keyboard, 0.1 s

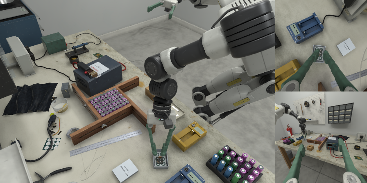R 125 459 1205, -49 7 -87, -87 -11 48, 124. L 75 684 426, -3 90 -43, -100 -1 5, 14. Camera 746, -1 67 74, 100 1 0

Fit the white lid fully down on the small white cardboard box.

L> a8 r3 s3 k1 e4 j1 z40
